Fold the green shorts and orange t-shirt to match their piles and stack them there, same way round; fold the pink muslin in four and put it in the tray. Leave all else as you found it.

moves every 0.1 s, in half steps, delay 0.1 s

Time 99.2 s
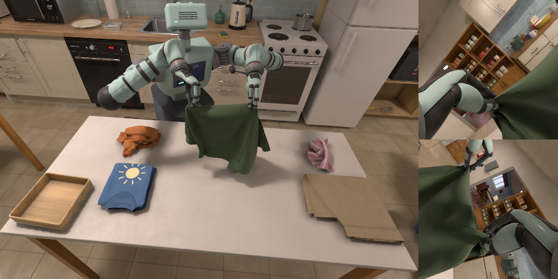C544 R491609405499586448567462436000t513536603i518548605m503549606e415616422 L544609403499586448501552586000t513468605i518456606m503454606e583613502

R549492460486502498500 L547490459485500500500
R550498456488502499500 L548498455485498500500
R552506448488500499500 L550506450485498500500
R552514442488500499500 L554512442487498501500
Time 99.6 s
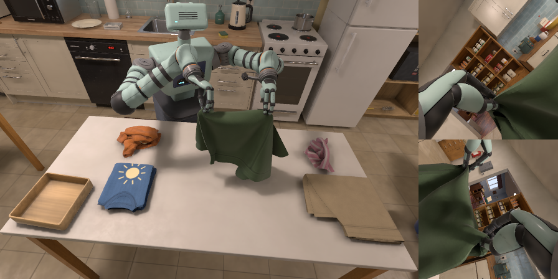C544 R503609394498581441566457438000t513536603i519548605m503549606e425621421 L555609392499580440501560580000t513468605i518456606m503454606e581618499

R553520438490500499500 L552518440488498499500
R550524439490500497500 L550524441486496498500
R541528449490498497500 L543528450485496500500
R532532459490498499500 L534530462487496501500
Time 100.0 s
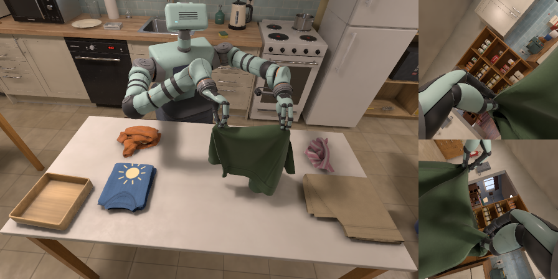C544 R514615380498577437566453441000t513536603i519548605m503549606e433625422 L566615378500575434500566575000t513468605i518456606m503454606e576622494

R519532476 L519530478492498500500
R506532493498496499500 L504530493
R492534506506494502500 L492532508502500499500
R481538515512494501500 L480536519506500500500
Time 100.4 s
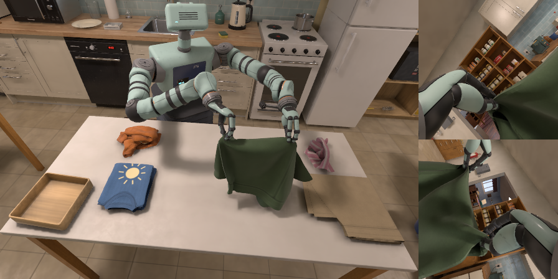C544 R516623377499577436568454443000t513536603i519548605m503549606e433629422 L568623375501573432499568573000t513468605i518456606m503454606e575626493

R471540523514494502500 L472540525508500500500
R465546528513494504500 L464546531511502499500
R459550534515494504500 L459550536513502499500e515526515
R456550539515494504500 L456552539512502501500e513528514
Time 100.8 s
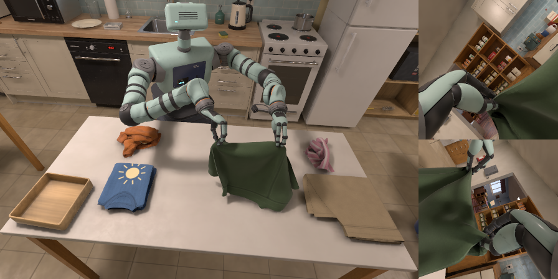C544 R509634383500583445571461442000t513536603i519548605m503549606e424635422 L561634381501578438500562578000t513468605i518456606m503454606e578632496

R453552541515494504500 L453554543510502501500e510534515
R451552542516494502500 L450554544511502499500
R450552544515494504500 L450554546513502499500
R452552545515494504500 L452552547512502501500
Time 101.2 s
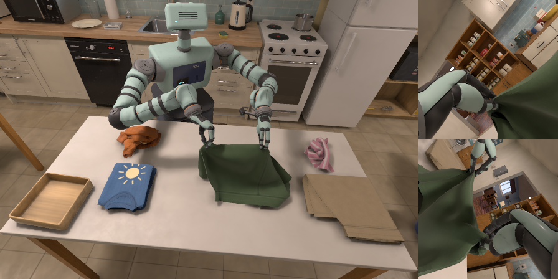C544 R499646392500589454575469441000t513536603i518548605m503549606e411640424 L551646390500583444501556583000t513468605i518456606m503454606e580640500

R456550544515494504500 L456552544512502501500
R459548540517494505500 L459550542513502499500
R462546539518494503500 L461546541515504500500
R464544540516494502500 L464544540515504500500
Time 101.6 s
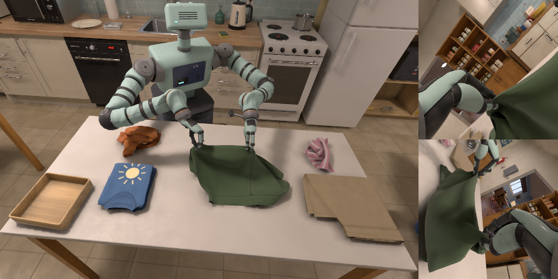C544 R490658401500593464579478442000t513536603i518548605m503549606e400643427 L541658399499588452502548588000t513468605i518456606m503454606e581647503

R464544540516494501500 L466544540515504498500
R466542540518494501500 L466542540515504498500
R468542541518492503500 L467544543515502500500
R468542541516492502500 L467542543515502500500e499512504
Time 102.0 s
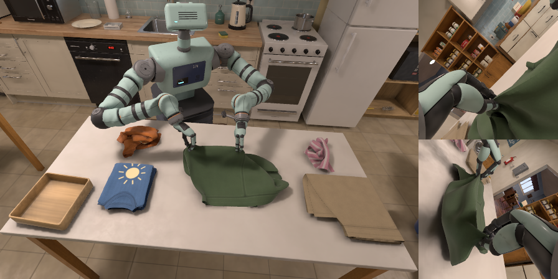C544 R482668410501597476582486444000t513536603i518548605m503549606e390646432 L534668408499592461504539592000t513468605i518456606m503454606e581651504

R467542543516494501500 L467542545515504498500
R467542543516494501500 L467542545517504499500
R467542545516492502500 L468540547516504501500
R467540545516492502500 L469538545515502500500
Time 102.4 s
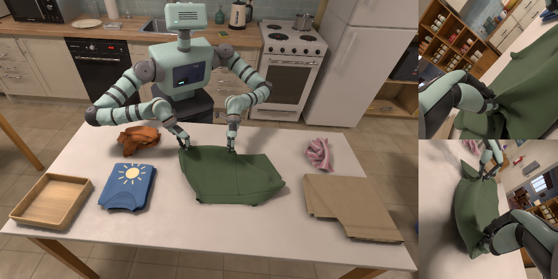C544 R475679419501599488585493447000t513536603i518548605m503549606e381647437 L527678418498596472507528596000t513468605i518456606m503454606e580654505

R472536542516494502500 L471536544513502499500
R475532539514494502500 L474532540513502499500
R481524530510496501500 L481524532511502499500
R487514523508496500500 L487516523506502500500
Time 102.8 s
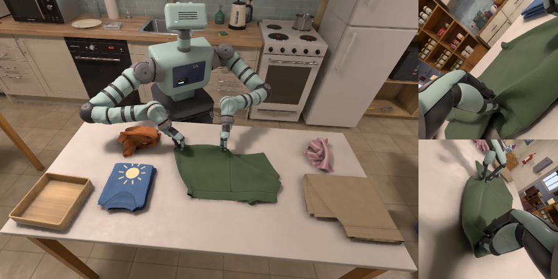C544 R469686427501600498587498451000t514536603i518548605m503548606e374647442 L521686426499598481508519598000t513468605i518456606m503454606e579658506

R492506512 L494506513504502501500
L498500506
hold
hold
Lt505463479i497525487
